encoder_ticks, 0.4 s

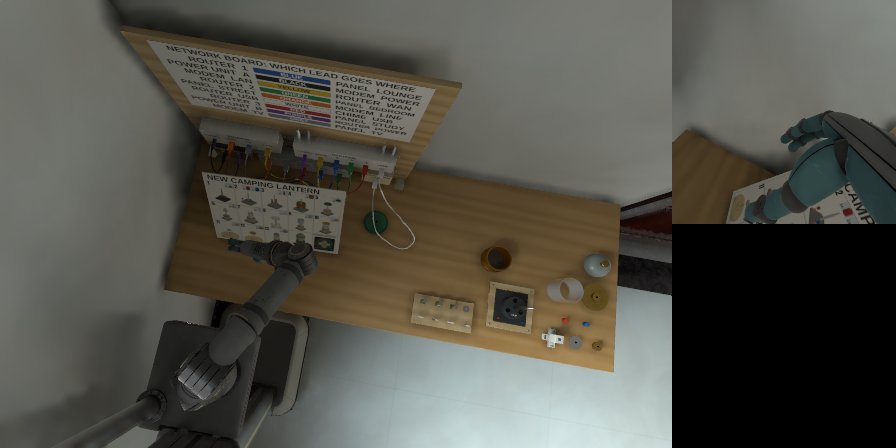R joints 48 19 20 99 45 91 -112, 405 -43 281, -8 37 -93, 24 91 34, 71, tips 13 -2 105, 18 81 105, 4 81 106. Torso joints 571. Base. Camera 324 -296 1356, 19 2 -98, 18 -98 1
2593,2270,2270,3172,2561,3089,769,71,13,-2,105,18,81,105,4,81,106,571,0,0,2048

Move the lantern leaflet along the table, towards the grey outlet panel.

done
